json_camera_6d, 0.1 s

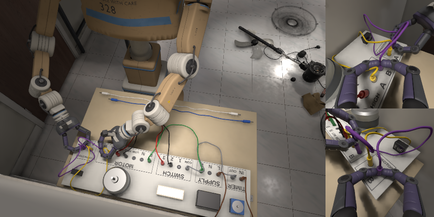R -342 170 868, 48 86 19, -82 51 -25, 7, tips 0 -13 130, 0 11 131. L -260 172 835, -76 52 39, -35 -83 44, 0, tips 0 10 130, 0 -7 132. Base. Camera 890, -4 -45 -89
{"right": {"position": [-0.342, 0.170, 0.868], "rotation": [0.316, 0.037, -0.948, -0.820, 0.514, -0.253], "gripper": 0.007, "thumb": [0.000, -0.013, 0.130], "index": [0.000, 0.011, 0.131]}, "left": {"position": [-0.260, 0.172, 0.835], "rotation": [-0.550, -0.200, -0.811, -0.348, -0.828, 0.440], "gripper": 0.000, "thumb": [0.000, 0.010, 0.130], "index": [0.000, -0.007, 0.132]}, "base": [0.000, 0.000, 0.000]}

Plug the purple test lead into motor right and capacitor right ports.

{"right": {"position": [-0.343, 0.173, 0.879], "rotation": [0.320, 0.050, -0.946, -0.820, 0.514, -0.251], "gripper": 0.000, "thumb": [0.000, 0.007, 0.116], "index": [0.000, -0.019, 0.108]}, "left": {"position": [-0.258, 0.175, 0.841], "rotation": [-0.555, -0.195, -0.809, -0.349, -0.828, 0.439], "gripper": 0.000, "thumb": [0.000, 0.002, 0.125], "index": [0.000, 0.006, 0.124]}, "base": [0.000, 0.000, 0.000]}
